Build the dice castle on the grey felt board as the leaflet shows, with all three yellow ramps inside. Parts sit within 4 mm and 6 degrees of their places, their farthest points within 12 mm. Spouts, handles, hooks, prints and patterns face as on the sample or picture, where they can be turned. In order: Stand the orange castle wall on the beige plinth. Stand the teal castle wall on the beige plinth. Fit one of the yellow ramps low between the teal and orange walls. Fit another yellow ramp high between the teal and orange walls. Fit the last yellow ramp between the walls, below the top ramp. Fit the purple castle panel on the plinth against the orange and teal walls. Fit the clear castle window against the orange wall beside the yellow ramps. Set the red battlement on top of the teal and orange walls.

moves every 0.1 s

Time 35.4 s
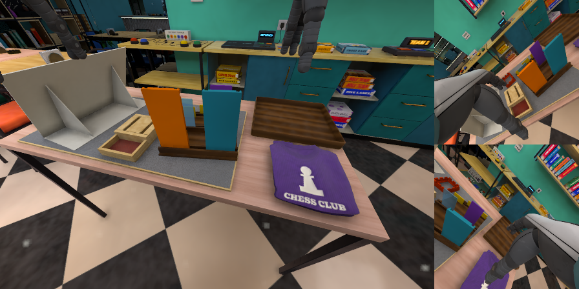C544 R533512319500600500515500599096t515488623i521606624m504606625e589490261 L437511306500600500485500401096t515512623i521394624m504394625e378507263 E509543

hold
B500502500
B502508499
B504516498
B505525497
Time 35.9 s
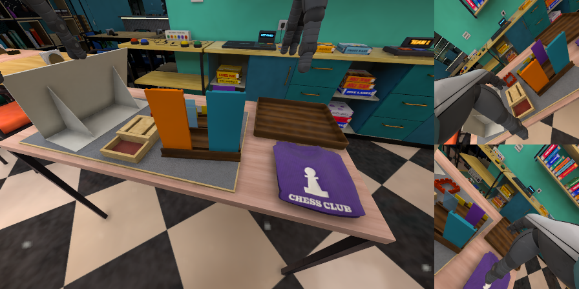C544 R533512319500600500515500599096t515488623i521606624m504606625e590490261 L437511306500600500485500401096t515512623i521394624m504394625e379507262 E509543

B507533496
B509540495
B510546495
B511552494
B512557493
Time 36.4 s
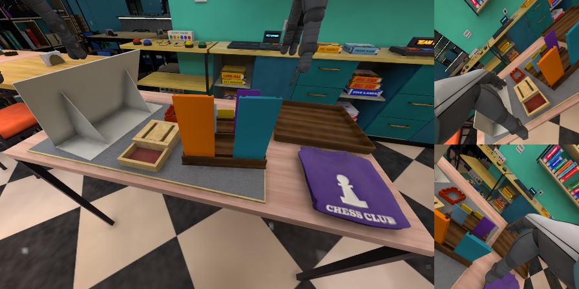C544 R533512319500600500515500599096t515488623i521606624m504606625e592490260 L437511306500600500485500401096t515512623i521394624m504394625e381507262 E509543

B513561492
B514564492
B515567492
B515568492
B515569492
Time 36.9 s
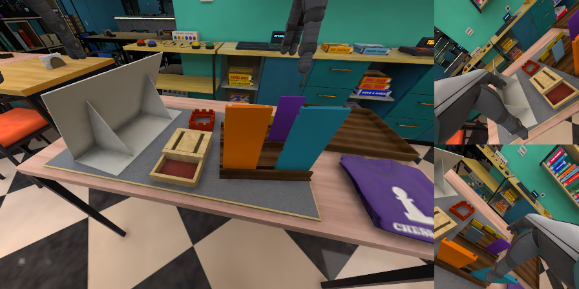C544 R533512319500600500515500599096t515488623i521606624m504606625e592490260 L437511306500600500485500401096t515512623i521394624m504394625e382507261 E509543

B515568492
B515567492
B514564493
B513560493
B512556493
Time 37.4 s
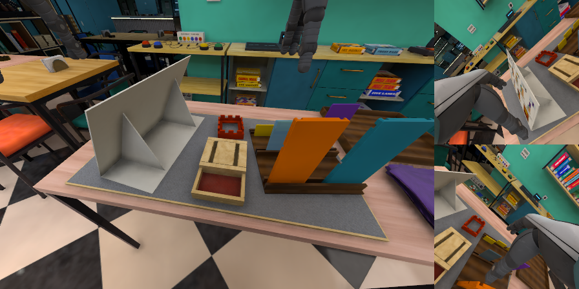C544 R533512319500600500515500599096t515488623i521606624m504606625e592490260 L437511306500600500485500401096t515512623i521394624m504394625e381507262 E509543

B511551494
B510545495
B509538495
B507531496
B505523497
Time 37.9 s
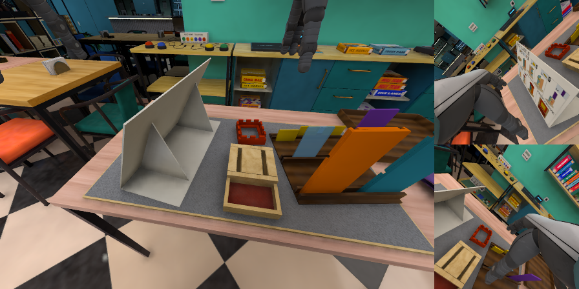C544 R533512319500600500515500599096t515488623i521606624m504606625e590490261 L437511306500600500485500401096t515512623i521394624m504394625e380507262 E509543

B503515498
B501508499
hold
hold
hold
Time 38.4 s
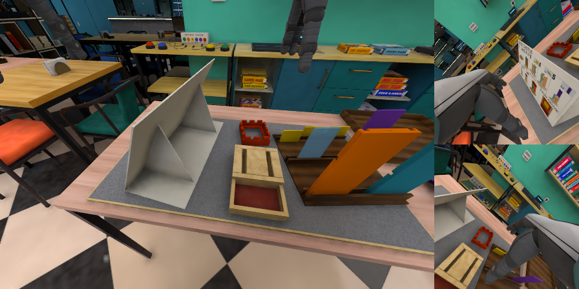C544 R533512319500600500515500599096t515488623i521606624m504606625e589490261 L437511306500600500485500401096t515512623i521394624m504394625e378507263 E509543

hold
hold
E496500
E477499
E446498
E414497
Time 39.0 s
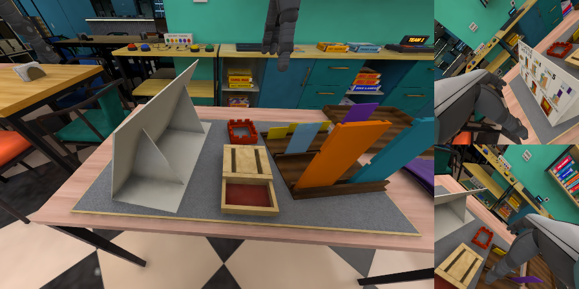C543 R521512322500600500502500600096t515488623i521606624m504606625e584490272 L427511297500600500498500400096t515512623i521394624m504394625e375507247 E501543

E393497
E390497
E407497
E440498
hold
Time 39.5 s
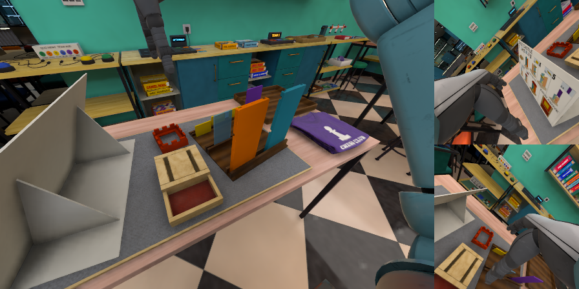C543 R473512321500600500455500589096t515488623i521606624m504606625e552491306 L403511255500600500545500410096t515512623i521394624m504394625e380507186 E473542

hold
hold
hold
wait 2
L491505503500504500500
L480510507501509499500
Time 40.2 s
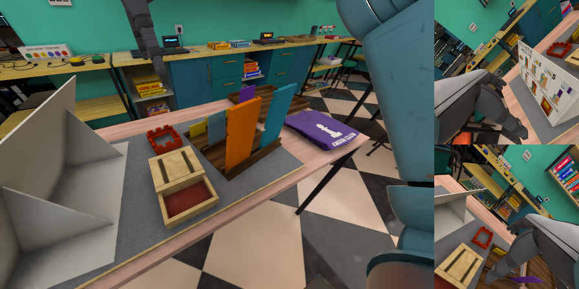C542 R471512320500600500453500588096t515488623i521606624m504606625e550491308 L401512253500600500545500411096t515512623i521394624m504394625e380508183 E472542

L470516511501514498500
L464519513502518498500
L459521515502520498500
L457522515502520498500
L458521515502520498500
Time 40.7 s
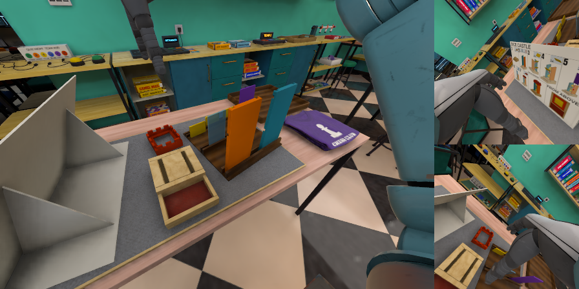C542 R471512320500600500453500588096t515488623i521606624m504606625e551491308 L383521260504600502515501401096t515512623i521394624m504394625e377519180 E472542

L460520514502520498500
L464519512501520498500
L468517511501519498500
L475512509501517498500
L482509506501515499500e500496517
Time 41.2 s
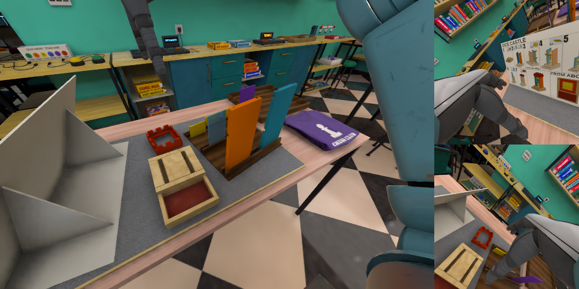C542 R471512320500600500453500588096t515488623i521606624m504606625e551491307 L365530266510599502481504402096t515512623i521394624m504394625e376522187 E472542

L488506504500511500500
L491504503500506500500
L495503502500503500500
L497501501
hold
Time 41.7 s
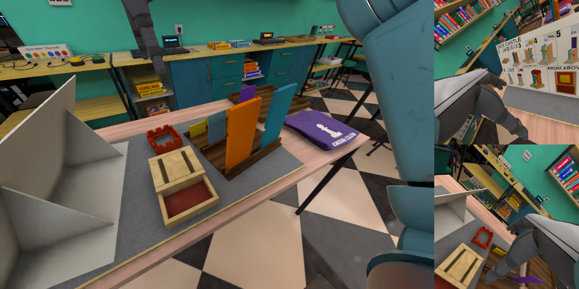C542 R471512320500600500453500588096t515488623i521606624m504606625e551491307 L361532268511599501470504405096t515512623i521394624m504394625e376521192 E472542

hold
L500500500
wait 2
R512503502500498500500t500505501i500495501m500494500
R525506505500495500500t500511501i500489501m500489500
R538508508500493500500t500511501i500488501m500488500
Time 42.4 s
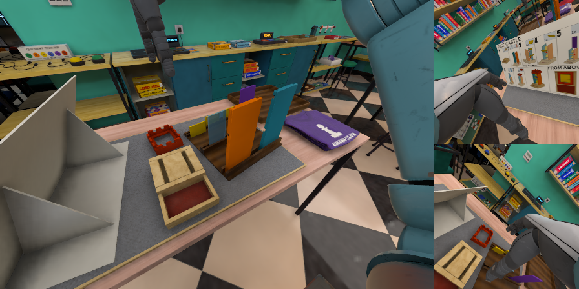C542 R476513321500600500451500587092t515493624i521600626m504601625e556492309 L361532268511599501470504405096t515512623i521394624m504394625e376521192 E472542

R546509508500492500500t500512500i500488500m500488500
R551511507500492500500t500512500i500489500m500488500e553520504
R552513505500493500500t500512500i500489500m500488500e554521499
R551515502500495499500t500513500i500489500m500488500
R548517500t500511500i500489500m500488500
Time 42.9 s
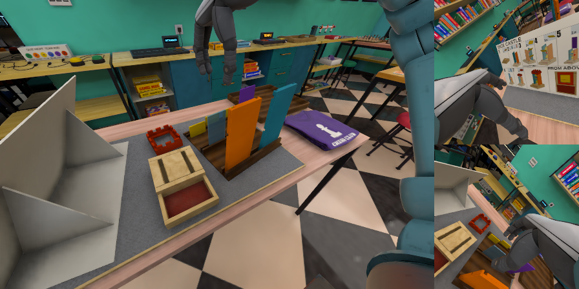C542 R501520324500600501440499580055t515512624i521581626m504582625e582503310 L361532268511599501470504405096t515512623i521394624m504394625e376521192 E472542

R541517498t500510500i500488500m500488500
R531516497t500509500i500489500m500489500
R519514497t500509500i500494500m500495500
R511511498t500503500i500496500m500496500
R505507499t500503500
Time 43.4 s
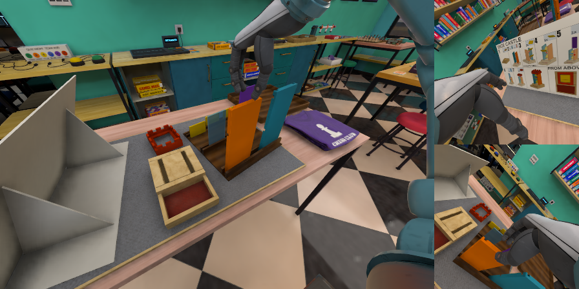C542 R516527323500600501440500580028t515525625i521568626m504568625e596512307 L361532268511599501470504405096t515512623i521394624m504394625e376521192 E472542

Rt500503499i500496499m500497499
Rt500502500i500500499m500499500
Ri500501500
Rm500501500
hold
hold
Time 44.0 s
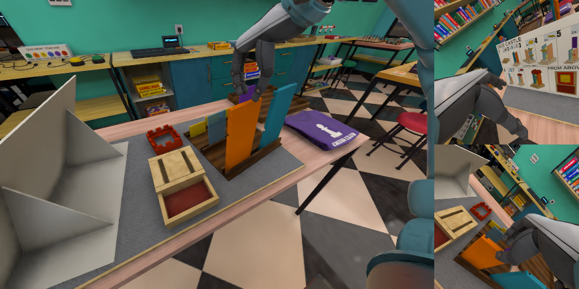C542 R516528323501600500440500580025t515527625i521567625m504567625e596512307 L361532268511599501470504405096t515512623i521394624m504394625e376521192 E472542

R499511500
R499524500499499501500
R500536500
R500540500t500504500i500497500m500498500e512516497
R500537500t500506500i500495500m500496500
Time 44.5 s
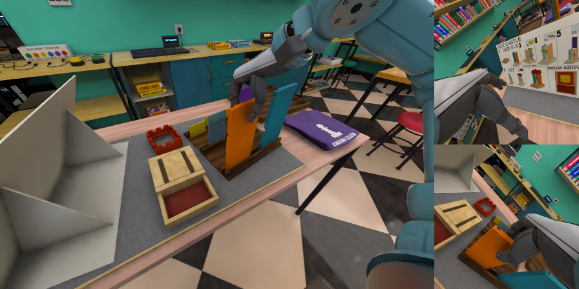C542 R516543323500600499439500579022t515529625i521566626m504566625e600518307 L361532268511599501470504405096t515512623i521394624m504394625e376521192 E472542

R500529500i500494500m500496500
R500521500t500505500i500494500m500496500
R500514500t500505500i500494500m500496500
Rt500505500i500494500m500496500
R500502500t500503500i500494500m500495500
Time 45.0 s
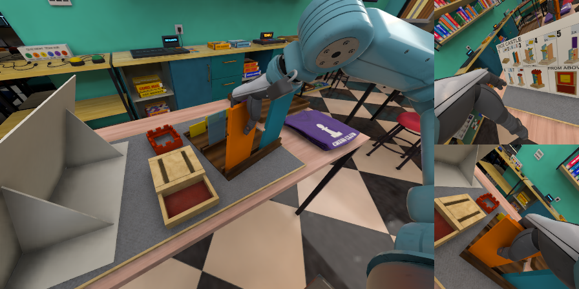C542 R516551323500600500439500579009t515535625i521558626m504560625e602522306 L361532268511599501470504405096t515512623i521394624m504394625e376521192 E472542

Rt500500499i500499499m500495500
Rt500500499m500495500
Rt500507498i500494498m500500499
Rt501514497i499491498m500500499
Rt502520494i499487496m500498498
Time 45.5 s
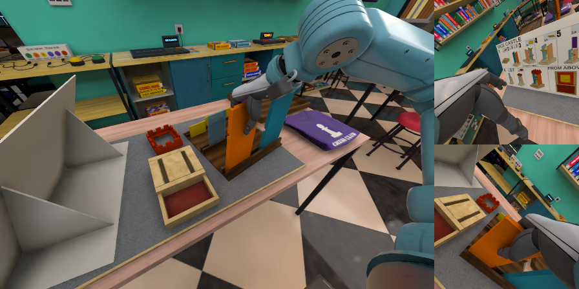C542 R516551323500600500439500579007t515535625i521557626m504558625e602522306 L361532268511599501470504405096t515512623i521394624m504394625e376521192 E472542

R500500500m500496498
R500497500i499486495m500495498
R500492500
R500486500
R500482500
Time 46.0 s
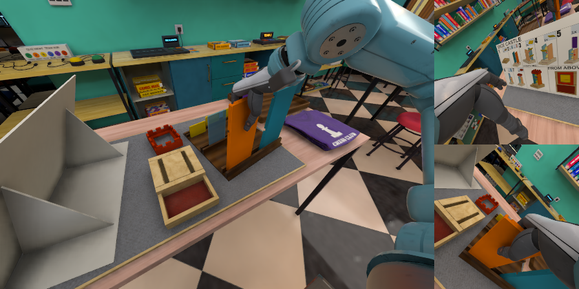C542 R516547323500600499439500579006t515536625i521556626m504558625e602521306 L361532268511599501470504405096t515512623i521394624m504394625e376521192 E472542

R500482500
R500485500
R500491500
hold
R500499500
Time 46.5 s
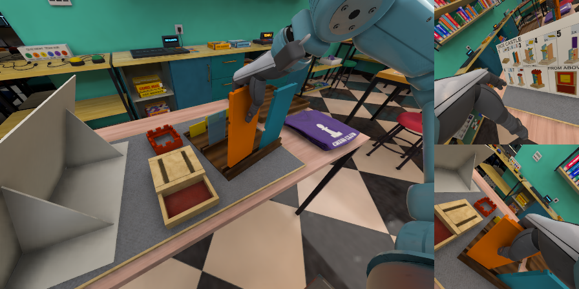C542 R516542323500600499439500579006t515536625i521556626m504558625e600519307 L361532268511599501470504405096t515512623i521394624m504394625e376521192 E472542

hold
hold
R497495500500496500500
R494491500500491500500
R491489499500486500500
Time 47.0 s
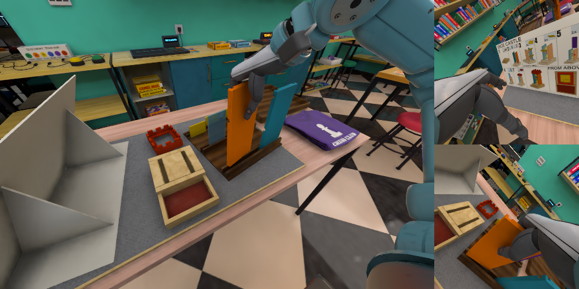C542 R514540323500600499433500574006t515536625i521556626m504558625e599518307 L361532268511599501470504405096t515512623i521394624m504394625e376521192 E472542

R488490499500482501500e495497502
R484490499500480501500e492496504
R481490499500480501500e489495506
R479491499500480501500
R477492498500480501500
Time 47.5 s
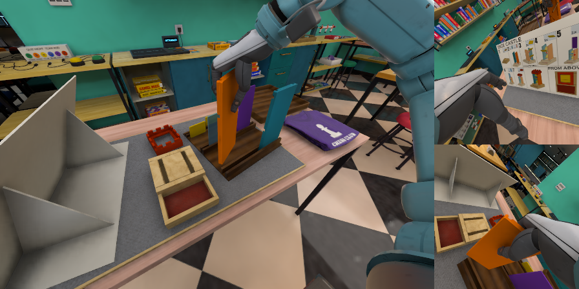C542 R505535322499600499411499546006t515536625i521556626m504558625e595517310 L361533268511599501470504405096t515512623i521394624m504394625e376521192 E472542

R476494498500480501500
R475495498500480501500
R475497498500480501500
R474499498500481500500
R475501499500481500500
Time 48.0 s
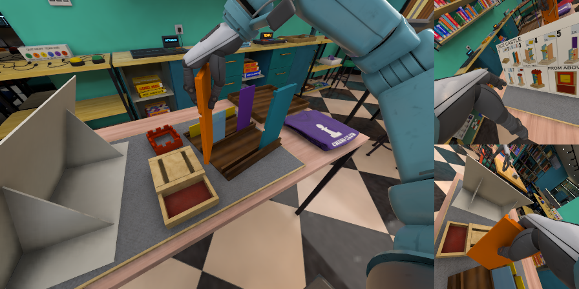C542 R492534321499600498401499512006t515536625i521556626m504558625e583516316 L361533268511599501470504405096t515512623i521394624m504394625e376521192 E472542

R476502499500480501500
R477504499500480501500
R479506498500480501500t503517494i499486494e476503507
R481507498500480501500e477503506
R484507499500481501500
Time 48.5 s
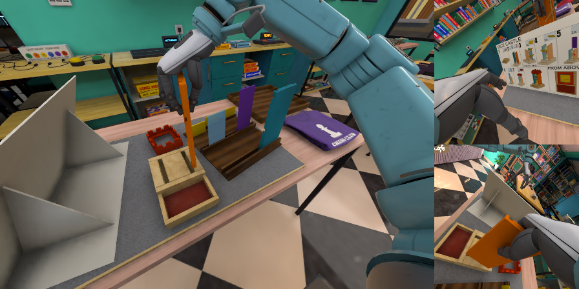C542 R481536320498600497403497476006t515535625i522556626m504558625e570518320 L361532268511599501470504405096t515512623i521394624m504394625e376520192 E472542

R488508500499483500500
R491506499500486500500
R495505499500490500500
R497505500500494500500
R498504500
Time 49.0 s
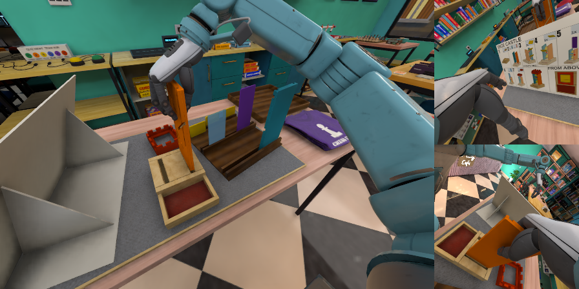C542 R477539320498600496409497458006t515535625i522556626m504558625e562521322 L361532268511599501470504405096t515512623i521394624m504394625e376521192 E472542

R499502500500499500500
hold
hold
hold
R500501500501501499500
R500502499502502499500
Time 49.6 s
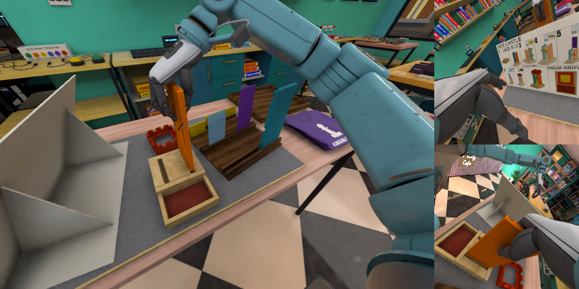C542 R477540320499600497410498458006t515535625i522556626m504558625e562521322 L361532268511599501470504405096t515512623i521394624m504394625e376521192 E472542

R500503499
R500503500501501500500
R500504501
R500505500
R500505500
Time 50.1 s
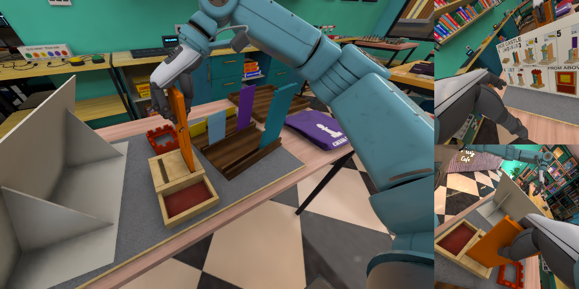C542 R477542320499600499409499459006t515535625i522556626m504558625e563522322 L361532268511599501470504405096t515512623i521394624m504394625e376521192 E472542

R500504500
hold
hold
hold
R500506500t504520493i498484493
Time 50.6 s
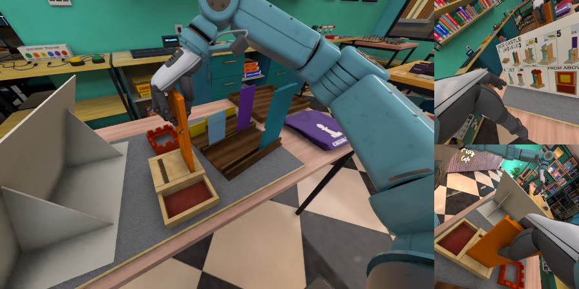C542 R477543320499600499409499459006t515535625i522556626m504558625e563522322 L361532268511599501470504405096t515512623i521394624m504394625e376521192 E472542

R500512499t505528488i498478490m501492496
R500516500t505529487
R500517500
R500516501i499478489e505505500
R500514500
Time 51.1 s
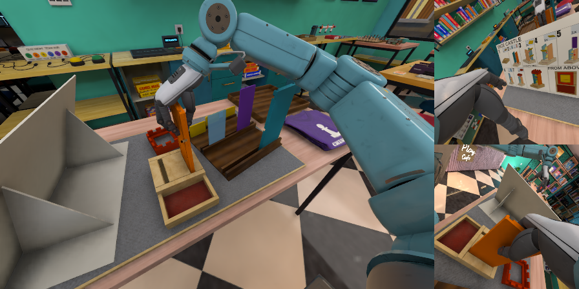C542 R477550320499600498409498459006t515536624i522555626m505557625e564526323 L361532268511599501470504405096t515512623i521394624m504394625e376521192 E472542

R500509500
hold
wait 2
R501506500
R501505500500500500500
R501504500
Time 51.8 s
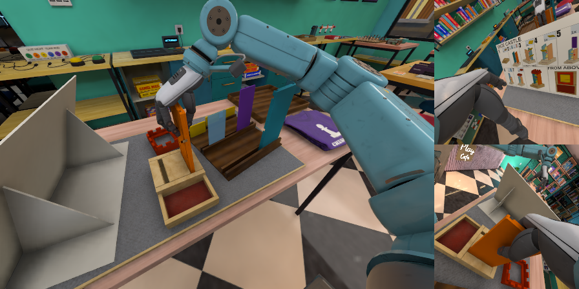C542 R477550321498600499408498460005t515536624i523555626m505557625e565526323 L361533268511599501470504405096t515512623i521394624m504394625e376521192 E472542

R501503500t504522492i497483493m500495498
Rt501508498i499494498m500498499
Rt500499500i500501500m500501500
Rt500499500i500501500m500501500
Rt500498500i500502500m500502500
Rt500498500i500502500m500502500
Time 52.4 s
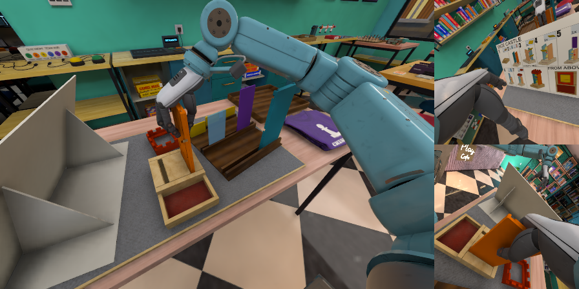C542 R477551320498600499409498459011t515533625i523558626m505559625e565526322 L361532268511599501470504405096t515512623i521394624m504394625e376521192 E472542

Rt500495500i500507500m500506500
Rt500494499i499509499m500507500
Rm500505500
Rt500498500i499503500
Ri499501500
Rm499500500
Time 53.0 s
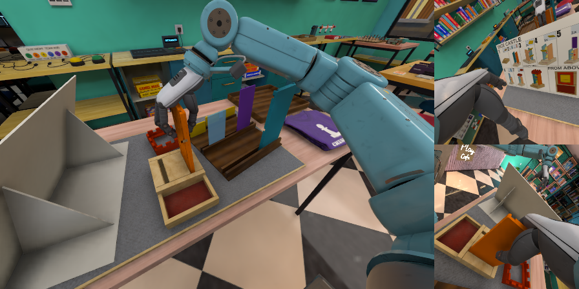C542 R477551320498600499409498459024t515527625i521566625m504566625e565526322 L361532268511599501470504405096t515512623i521394624m504394625e376521192 E472542

hold
hold
L500491500
L500480500
L500469500
L500463500
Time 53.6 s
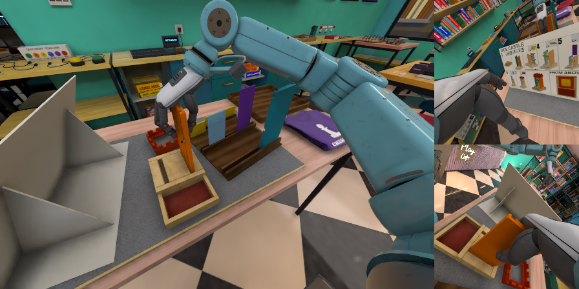C542 R477551320498600499409498459024t515527625i521566625m504566625e565526322 L361523268511599501470504405096t515512623i521394624m504394625e377517195 E472542

L500463500
R500500500 L501467500
L500474500
L500481500
L500490500
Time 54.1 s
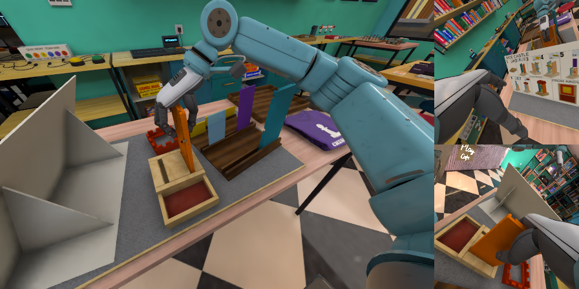C542 R477551320498600499409498459024t515527625i521566625m504566625e565526322 L361509268511599501470504405096t515512623i521394624m504394625e381507204 E472542

hold
hold
hold
R500488500
R500474500
R500460500
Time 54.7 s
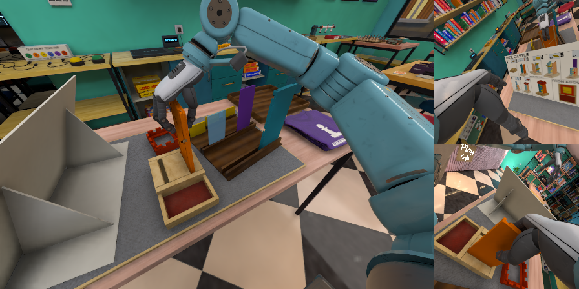C542 R477546320498600499409498459024t515527625i521566625m504566625e564524322 L361509268511599501470504405096t515512623i521394624m504394625e381507205 E472542

R500452500e490475495
R500447500e487470493
R500446499
R499450499
R500456500
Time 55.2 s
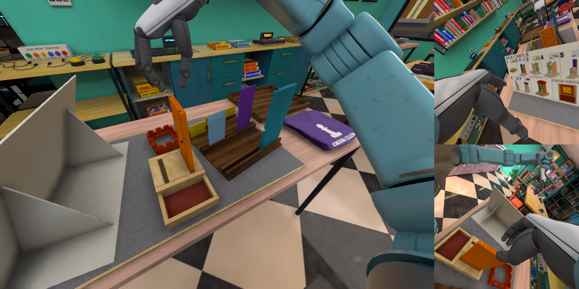C542 R477520320498600499409498459024t515527625i521566625m504566625e557510319 L361509268511599501470504405096t515512623i521394624m504394625e381507205 E472542

R500465500
R500475500
R500487500
hold
hold
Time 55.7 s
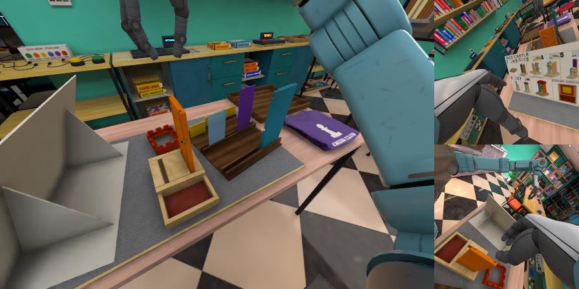C542 R477509320498600499409498459024t515527625i521566625m504566625e552504316 L361509268511599501470504405096t515512623i521394624m504394625e381507205 E472542

hold
R500499500 L500498500
R500493499e496500500 L501493499e502495502
R501486498501500501500e492498499 L501486498e503490505
R501480498e490492496 L501479498e506484507
R501475498e490485493 L501475498e509477508
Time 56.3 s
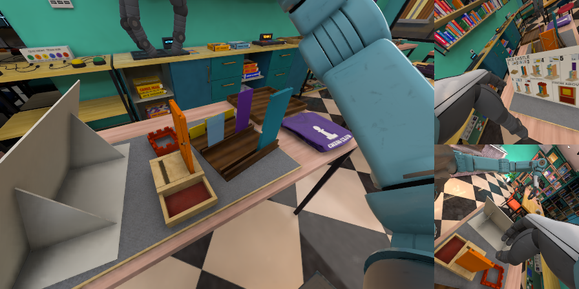C542 R476508322497600500409497459024t515527625i521566625m504566625e548508318 L360508269511599501470504405096t515512623i521394624m504394625e382507209 E472542

R500472499e487480490 L500472499500500500500e513470510
R500470500e487477488 L500470500e517464512
R500472500e489476488 L500471500e519462512
R500475500e492477489 L500475501500500501500e520461509
R500477500e493477489 L500475499e524456508
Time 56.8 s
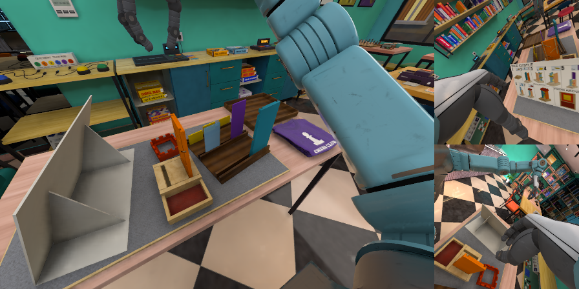C542 R473507328497600499409497459024t515527625i521566625m504566625e539509319 L357507276511599502470505405096t515512623i521394624m504394625e387502221 E472542

R500477501e494477489 L502472496501500501500e520460502
R500477501e494476489 L505467492502500501500e513466494
R499477500e493475488 L505464489502500502500e508470490
R499478500e494475488 L505464489502500502500e506471489
R500477501e493474488 L506463489502500501500e507470489
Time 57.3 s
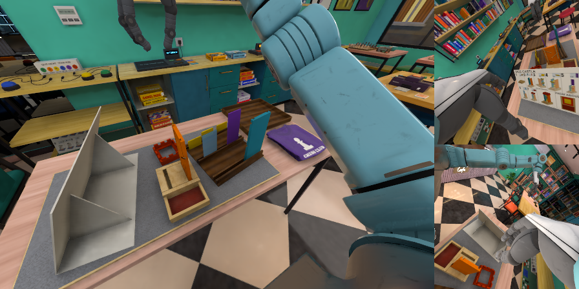C542 R470508334498600499409498459024t515527625i521566625m504566625e532510318 L356503277508600505470507405096t515512623i521394624m504394625e391497224 E472542

R500477502e492473487 L506464489503500501500e507470489
R499480501e492475488 L505467490e504474489
R499485501500500500500e495481491 L503476493501500501500e494486487
R499492502e495489494 L501486496e495494491
R498498502e495496497 L500495499501500500500e497498496
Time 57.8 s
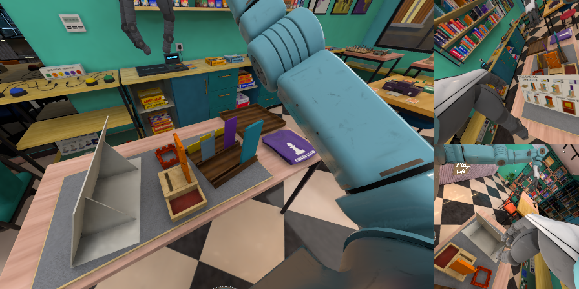C542 R467511340497600499409497459024t515527625i521566625m504566625e526511318 L355501278507599508470509405096t515512623i521394624m504394625e389498223 E472542

R499501502499500499500
hold
hold
hold
hold
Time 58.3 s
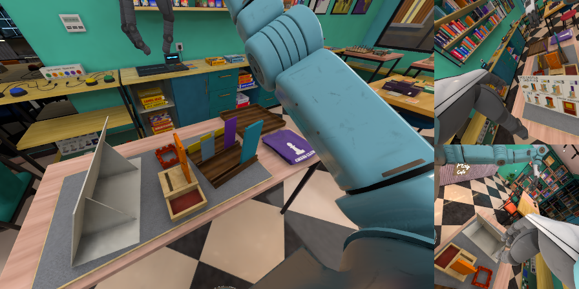C542 R467510340498600498409498459024t515527625i521566625m504566625e525510317 L356500277507599509470510405096t515512623i521394624m504394625e389498223 E472542

B499497504
B499492512
B498485524
R501500500 B497478535
B496471545
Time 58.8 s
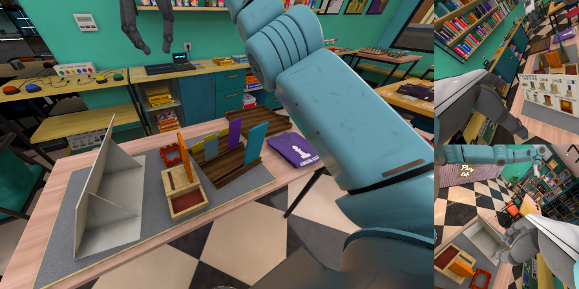C542 R467511340498600498409498459024t515527625i521566625m504566625e526510317 L356500278507599509470510405096t515512623i521394624m504394625e389498222 E472542

B495466554
B495461562
B495457569
B495454574
B494452576
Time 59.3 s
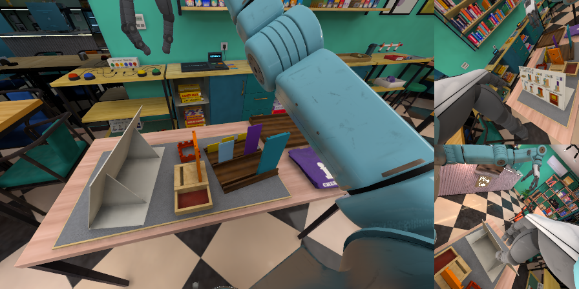C542 R467511340498600498409498459024t515527625i521566625m504566625e526510317 L356500278507599509470511405096t515512623i521394624m504394625e389498222 E472542

B494451577
B495452577
B495453576
B495455572
B495458566
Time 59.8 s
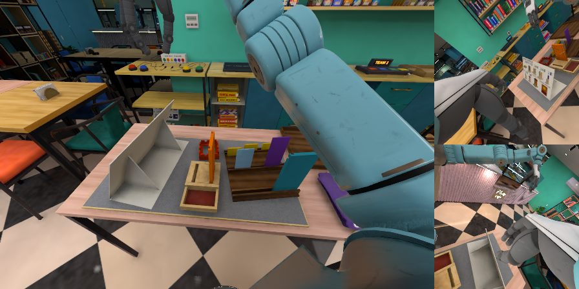C542 R467511340498600498409498459024t515527625i521566625m504566625e526510317 L356500278507599509470511405096t515512623i521394624m504394625e389498222 E472542

B496463559
B496468552
B496474542
B497481532
B498488521
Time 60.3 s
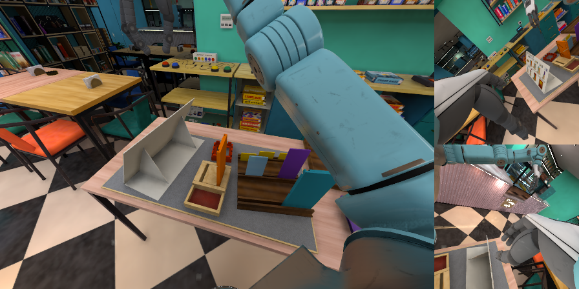C542 R467511340498600498409498459024t515527625i521566625m504566625e525510317 L356500278507599509470511405096t515512623i521394624m504394625e388498222 E472542

B499494509
hold
hold
hold
hold
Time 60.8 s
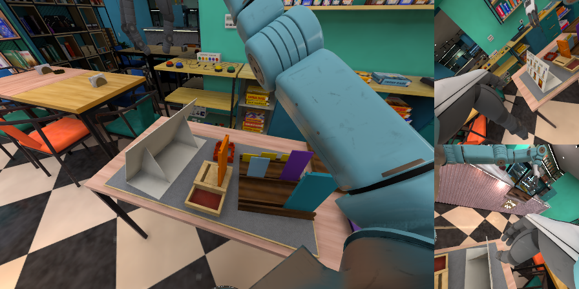C542 R467511340498600498409498459024t515527625i521566625m504566625e526510317 L356500278507599509470510405096t515512623i521394624m504394625e389498223 E472542

R511507497500497500500m500501500e513511511
R524514493500493500500e527523519
R536522490500488500500e539529522
R543526487500484500500e546529519
R547529485500482499500e553525514
